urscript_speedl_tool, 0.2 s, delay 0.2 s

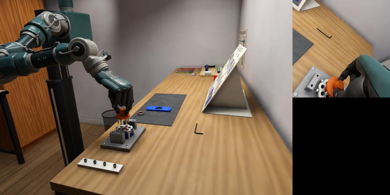R -90 216 571, 0 100 0, 94 0 -33, 7, tips 15 31 124, 16 61 125, 7 45 63, -10 43 56, -22 41 51. Base. Camera 318, -2 30 96, 100 6 0

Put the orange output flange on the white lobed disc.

speedl(in_tool([-0.001, 0.000, 0.003, 0.00, 0.00, 0.00]), a=5)
rq_move(255)
set_thumb([0.000, 0.000, 0.000])
set_index([0.000, 0.000, 0.000])
set_middle([0.000, 0.000, 0.000])
set_ring([0.000, 0.000, 0.000])
set_little([0.000, 0.000, 0.000])
set_base([0.000, 0.000, 0.00])
